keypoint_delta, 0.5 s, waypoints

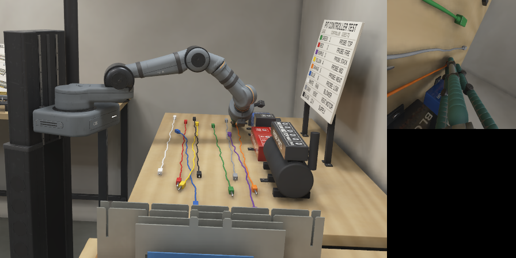R 206 466 2069, 0 55 84, -87 -41 27, 16. Base. Camera 1347, 1 23 97, 100 -3 0

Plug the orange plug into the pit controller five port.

R486436449483524479508543469 B500500500
